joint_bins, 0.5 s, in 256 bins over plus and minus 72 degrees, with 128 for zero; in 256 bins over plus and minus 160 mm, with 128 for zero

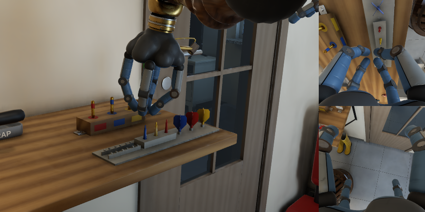R joints 39 -8 -13 117 30 -85 78, 592 -310 250, 56 31 -77, -5 -91 -41, 195, tips 0 -110 179, 109 0 179, 0 109 179, -109 0 179. L joints 0 5 -10 90 -8 -90 67, 600 201 91, 10 13 -99, -54 -83 -17, 20, tips 0 20 178, 20 0 178, 0 -20 179, -19 0 179. Torso joints 742. Base. Camera -262 566 363, 87 -41 -28, -41 -91 4

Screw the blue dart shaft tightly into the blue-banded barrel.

128 128 128 128 128 128 128 255 128 128 128 128 128 128 128 128 128 128 128 128 132 127 133 129 140 122 133 26 128 128 128 128 128 128 128 128 128 128 128 128 128 128 128 128
